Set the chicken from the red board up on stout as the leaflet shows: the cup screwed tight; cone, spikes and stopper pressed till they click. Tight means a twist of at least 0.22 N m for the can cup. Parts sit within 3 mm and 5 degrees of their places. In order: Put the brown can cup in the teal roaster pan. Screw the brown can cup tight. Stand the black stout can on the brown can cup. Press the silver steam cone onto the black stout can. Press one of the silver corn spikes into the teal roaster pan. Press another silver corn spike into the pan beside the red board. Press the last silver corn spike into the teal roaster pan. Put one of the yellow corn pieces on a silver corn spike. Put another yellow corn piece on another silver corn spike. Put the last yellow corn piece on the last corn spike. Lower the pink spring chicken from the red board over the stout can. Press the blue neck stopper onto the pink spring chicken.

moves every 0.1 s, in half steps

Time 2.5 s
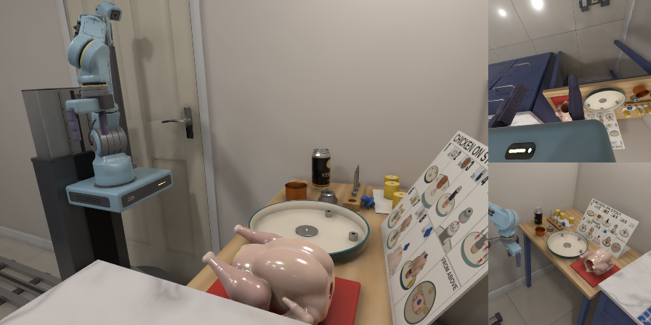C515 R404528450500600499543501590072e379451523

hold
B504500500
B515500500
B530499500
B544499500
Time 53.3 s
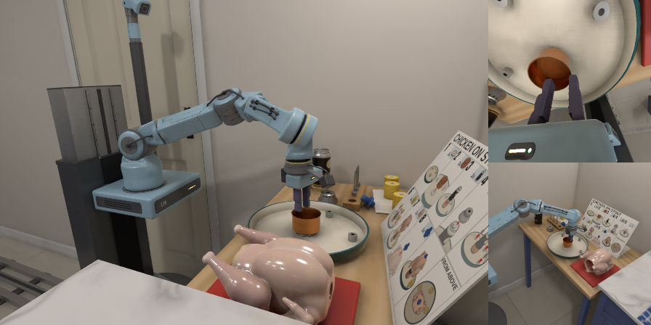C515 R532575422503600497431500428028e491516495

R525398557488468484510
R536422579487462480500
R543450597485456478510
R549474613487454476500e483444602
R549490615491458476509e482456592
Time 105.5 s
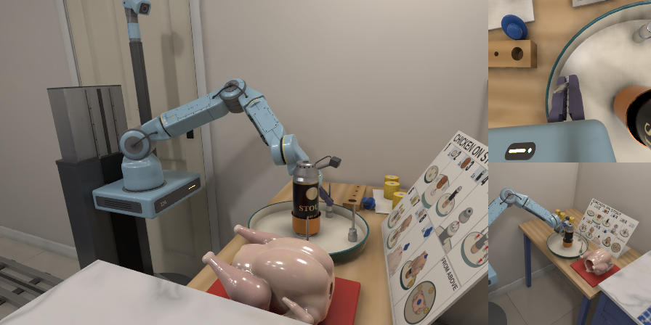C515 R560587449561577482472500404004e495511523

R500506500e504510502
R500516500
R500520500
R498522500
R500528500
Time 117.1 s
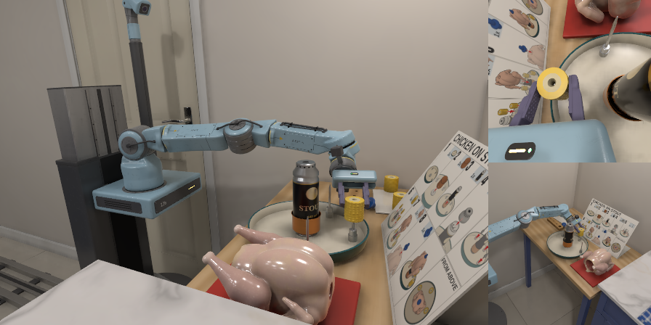C515 R558575415479553418403500524043e497544496

R500536500
R500530500
R500518500
hold
hold
R500500500
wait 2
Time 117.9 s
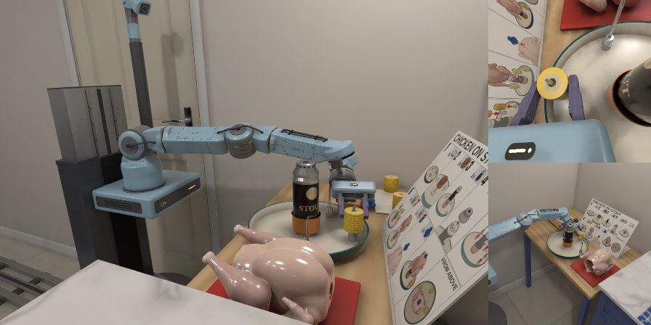C515 R558581415480553418403500524043e497547496

hold
R500500500500500500510
R500500500500500500505
hold
hold
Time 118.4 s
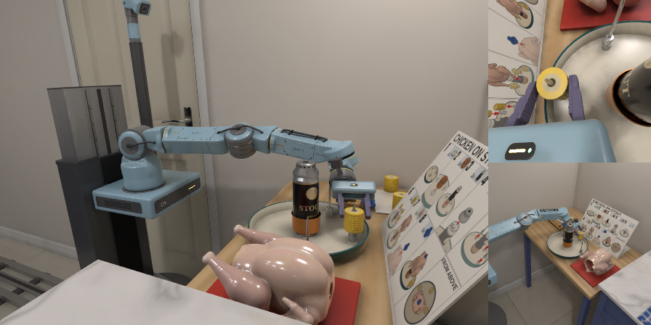C515 R558581415480553418403500524048e497547496

R498500500500500500507
R494502502
R492494504
R496472504
R502450510500502496500
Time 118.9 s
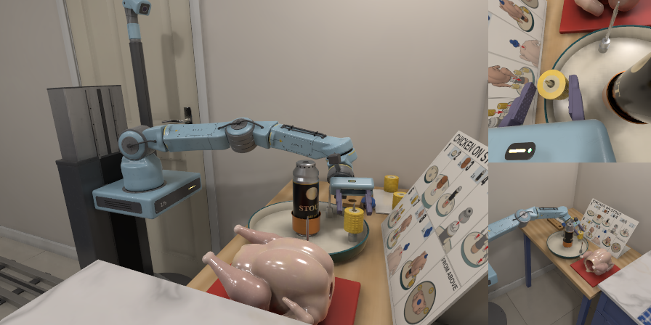C515 R557577416480553418403501524055e498543500

R509430524498508488500
R515430538495516472500
R521456543491526446500
R525482545490534426500
R527492543496536414500
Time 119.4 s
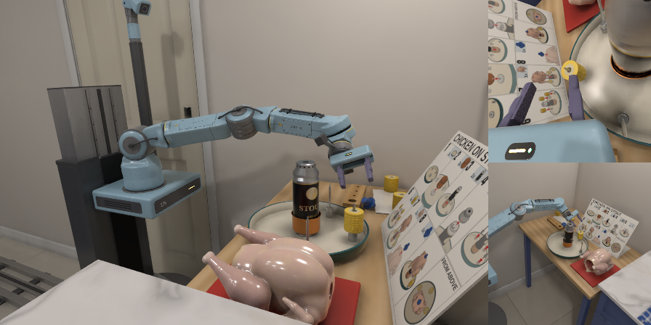C515 R562565426487556418421544543055e499533509

R527494541504534408500
R527496539516534408500e497458552
R531500539524534413500e495462536
R533500539532540415500
R531502537540544423503
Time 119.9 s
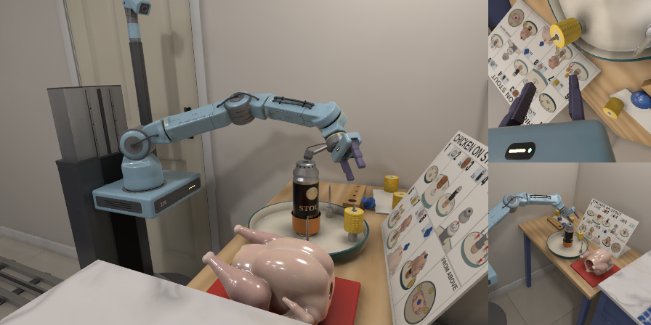C515 R570564437514572432495569572056e498522521

R533504533546546429500
R533504529548550433500
R533504525552556437500
R535506521551560443500
R536506515549562445500
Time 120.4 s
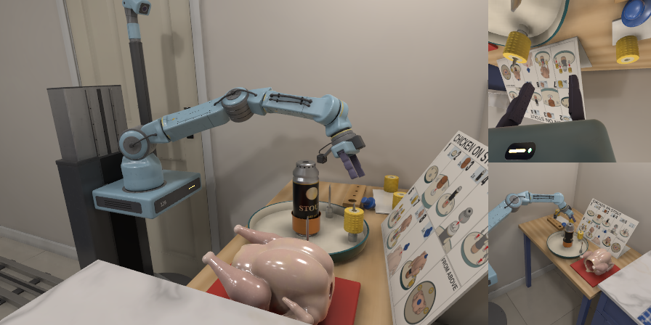C515 R580566444533583456564515576058e496519515

R536508511549562445500
R536504507551562443500
R536504501551562443500e500510488
R534502499553560443500
R532502497555556445500
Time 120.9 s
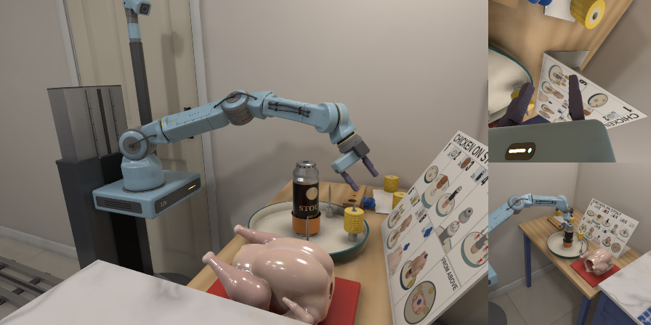C515 R589567445556578471583447519058e496521510

R530500495557556445500
R528502497557556447500
R526502497561558450500
R524500497561558454500
R524502497565558456500e504514500
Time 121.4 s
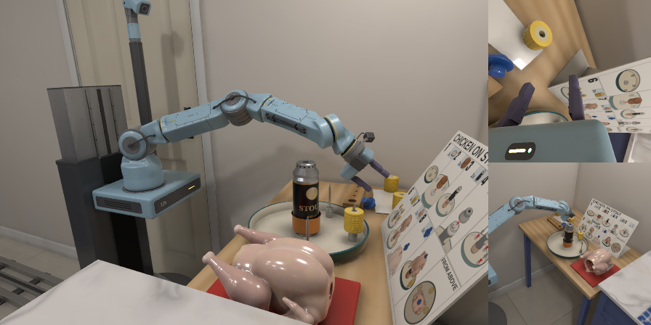C515 R597567444575560474539427444058e496521508

R522506501567554456500
R522508501569552458500
R520510503571550460500
R524518509571548464500
R524526513567544470500
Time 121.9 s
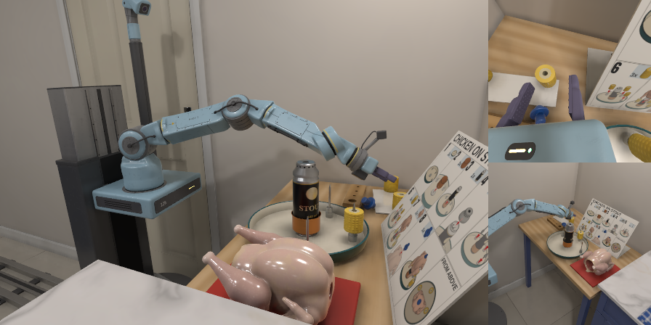C515 R603570445583548472481477405058e497525506

R524536519553532477500
R520540519534518485500
R514528514514508494500
R508518508
Re504512506
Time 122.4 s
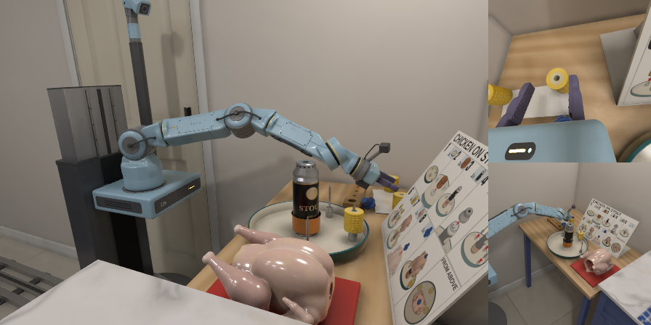C515 R607578449583547471468500405058e498532506

R500502500
hold
hold
hold
R504510500
R508522498500500500497
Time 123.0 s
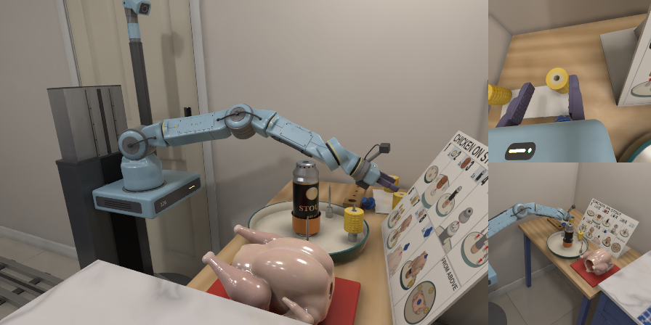C515 R607578449583547471468500405058e498533506

R516534496
R520538495
R520534497
R516526498500500498495
R510514502
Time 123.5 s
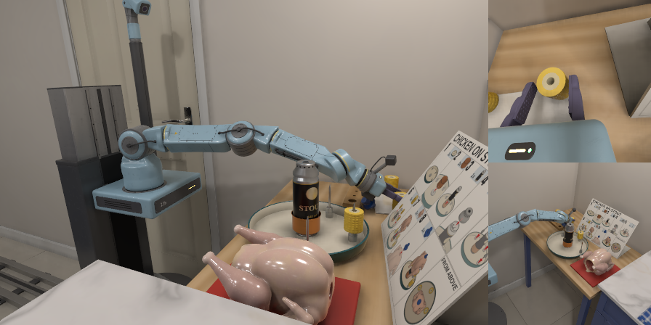C515 R612587448584547471467500405050e498547500

R504504506
R502498504
hold
R500502500
R500498502500498500489
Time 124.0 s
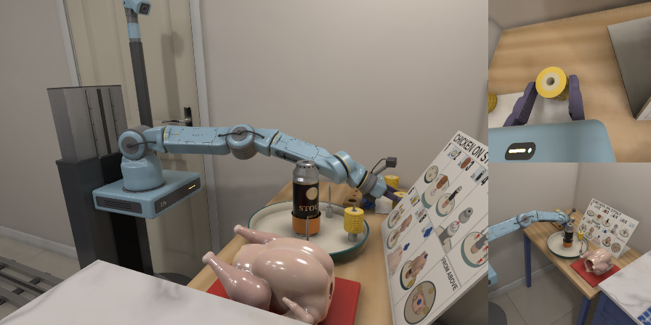C515 R612588448584547471467500405050e498549500

hold
hold
hold
hold
R500500500500502500494
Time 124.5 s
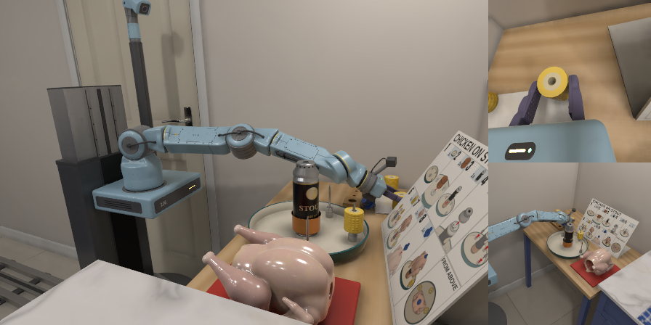C515 R612588449584547472468500405043e498548500

hold
hold
hold
R490484502
R480470503
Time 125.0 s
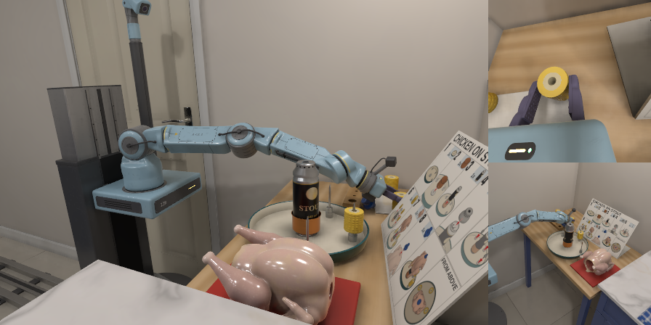C515 R611587448584547471467500405043e499546501

R468462507e501416536
R458470503500502502500e499422542
R454468503500504502500
R444464503500506500500
R428458502500506500500
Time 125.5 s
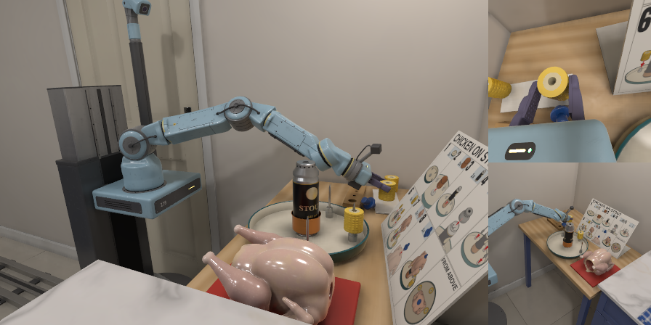C515 R600577450583547470465500406043e498524513

R418452502500506500500
R408446500500508500500
R404446501500508500500e472426557
R406446502498508502500e471432551
R418452502498508502500
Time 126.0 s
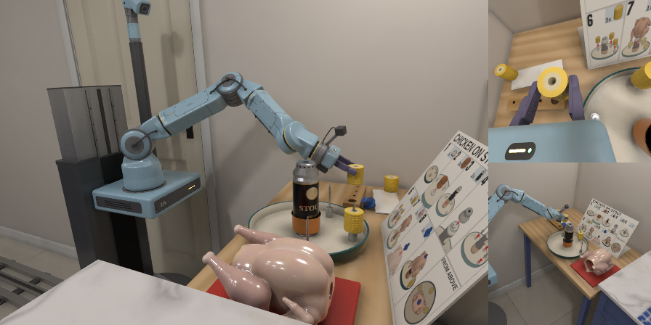C515 R575564451581547464459500409043e491504528

R440466500500506500500
R462478501
R478488499
R488492500
R496496500500502500500
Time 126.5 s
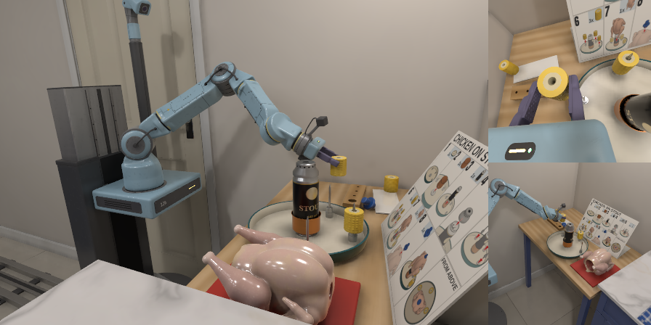C515 R565558451580547462457500410043e487496532

hold
R502500500
hold
hold
R498500498
